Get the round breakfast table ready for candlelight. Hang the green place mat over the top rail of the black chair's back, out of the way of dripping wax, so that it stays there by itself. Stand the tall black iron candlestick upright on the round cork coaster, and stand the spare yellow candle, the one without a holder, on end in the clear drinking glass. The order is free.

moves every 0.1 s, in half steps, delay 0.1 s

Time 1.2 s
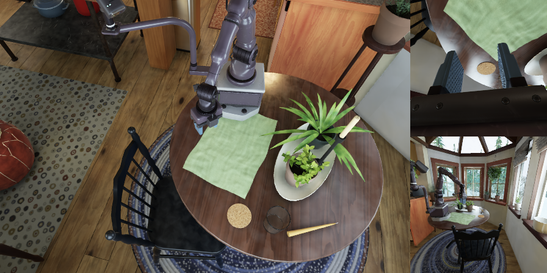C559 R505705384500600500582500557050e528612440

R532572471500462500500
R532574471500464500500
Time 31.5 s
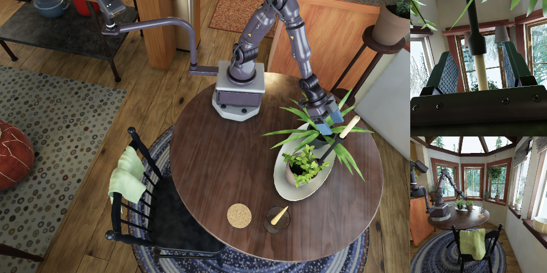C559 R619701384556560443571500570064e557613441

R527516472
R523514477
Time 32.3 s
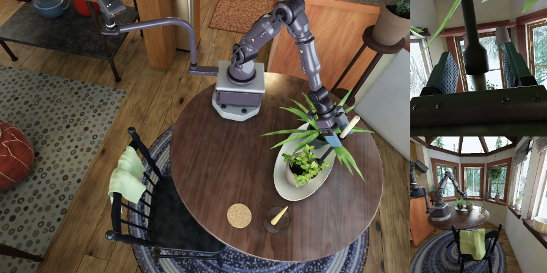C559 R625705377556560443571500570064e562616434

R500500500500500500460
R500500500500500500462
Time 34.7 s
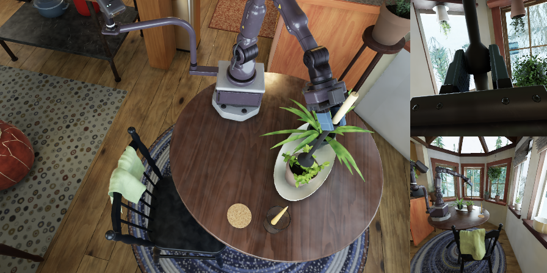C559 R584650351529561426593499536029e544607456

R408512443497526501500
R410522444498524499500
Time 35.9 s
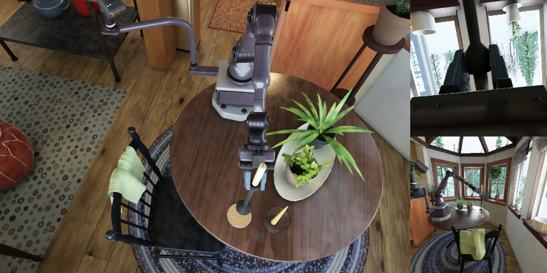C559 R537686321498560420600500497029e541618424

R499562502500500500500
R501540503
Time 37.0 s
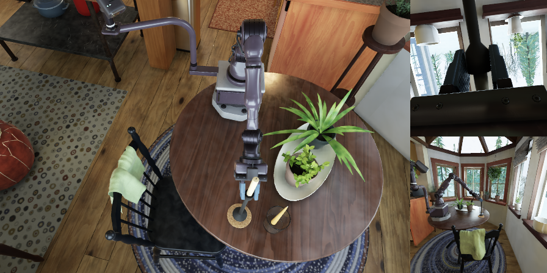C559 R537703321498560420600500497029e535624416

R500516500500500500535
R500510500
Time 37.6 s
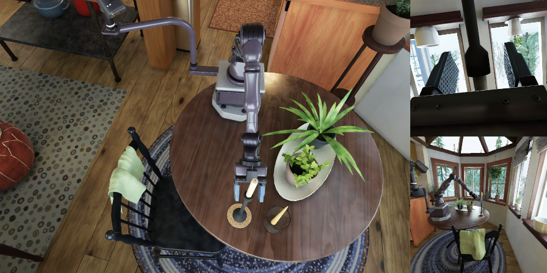C559 R537705321498560420600500497064e534625415

hold
R500494528
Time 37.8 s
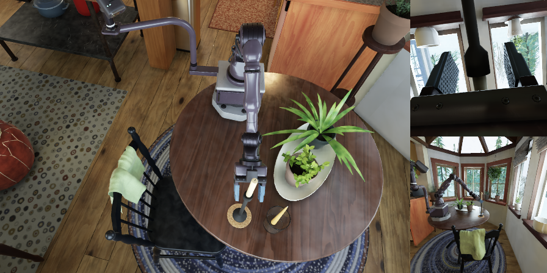C559 R537705321498560420600500497064e534625415

R500486558
R502474575
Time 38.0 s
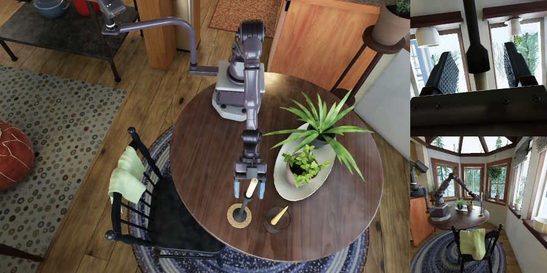C559 R537704327498560420600500497064e534622420

R501464584
R501460579
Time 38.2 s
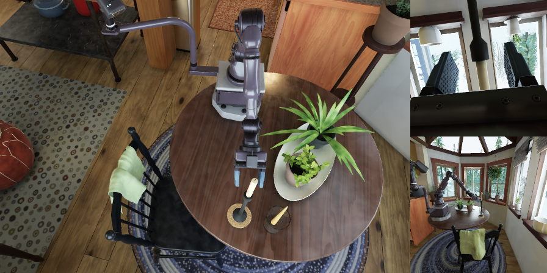C559 R537700336498560420600500497064e534617428

R501460566
R501466549
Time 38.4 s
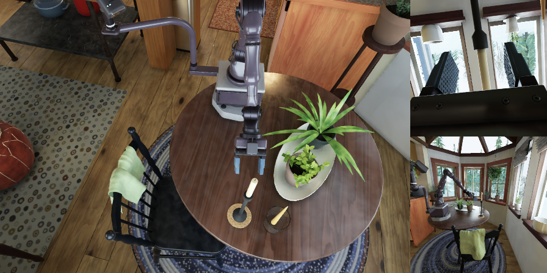C559 R538695344498560420600500497064e535613436

R502476535
R500488517
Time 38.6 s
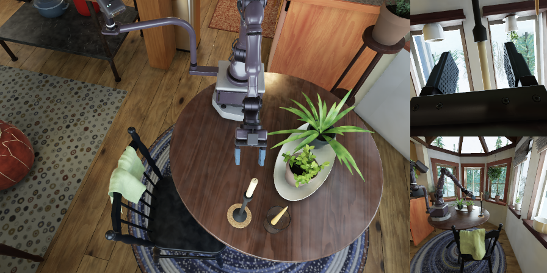C559 R538693348498560420600500497064e536611441

hold
hold
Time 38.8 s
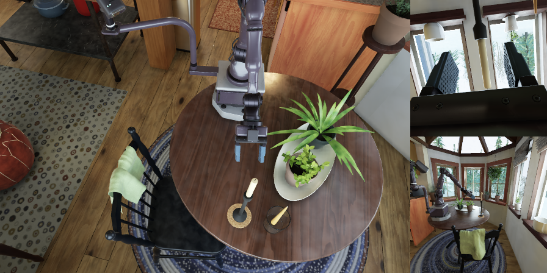C559 R538692349498560420600500497064e536611441

R500500500
hold
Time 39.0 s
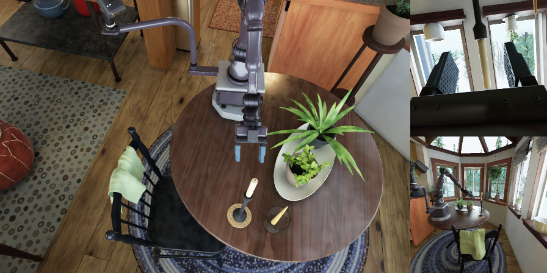C559 R538692349498560420600500497064e536611441

hold
hold
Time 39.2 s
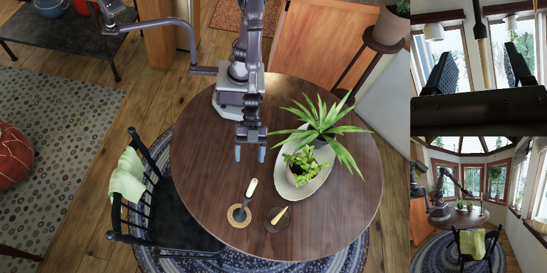C559 R538692349498560420600500497064e536611441

hold
hold
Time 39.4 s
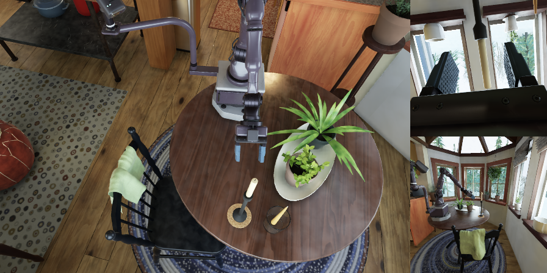C559 R538692349498560420600500497064e536611441

hold
hold
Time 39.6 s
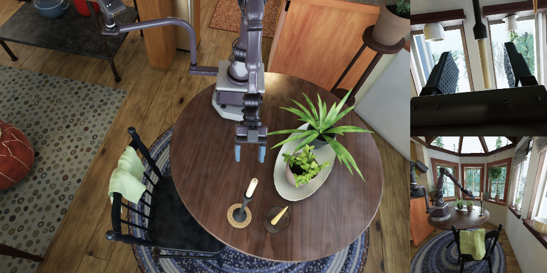C559 R538692349498560420600500497064e536611441

done
